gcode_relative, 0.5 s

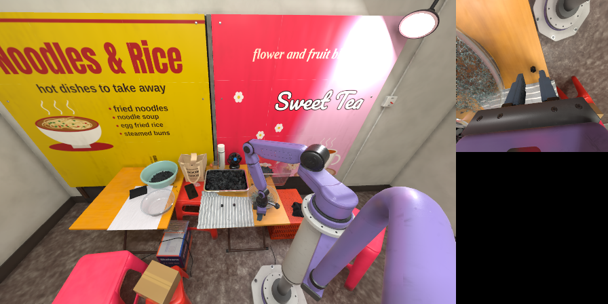R 280 -83 40, 0 0 -100, -59 80 0, 30. Camera 40 474 906, 56 -62 -55, -74 -67 0

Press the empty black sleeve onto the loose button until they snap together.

G91 G1 X95.8 Y12.2 Z11.7 A0.0 B0.0 C0.0 S40.0
